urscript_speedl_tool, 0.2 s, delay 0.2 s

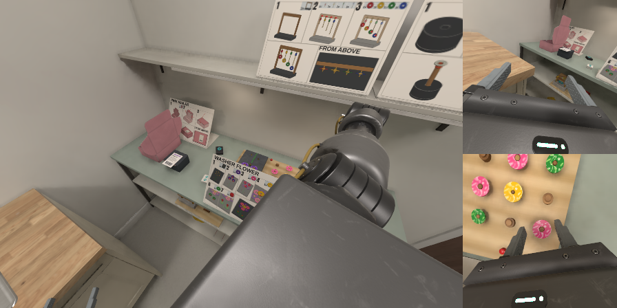R 394 764 503, 3 91 42, 100 0 -8, 57. L -497 661 22, -22 7 97, 97 5 22, 110. Base. Head -48 45. Camera 823, 0 71 71, 100 0 0

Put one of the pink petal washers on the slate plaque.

speedl(in_tool([-0.001, -0.002, -0.001, 0.00, 0.00, 0.00]), a=5) # right
rq_move(123) # right
speedl(in_tool([0.000, 0.000, 0.000, 0.00, 0.00, 0.00]), a=5) # left
rq_move(0) # left
set_base([0.000, 0.000, 0.00])
set_head([0.00, 0.00])
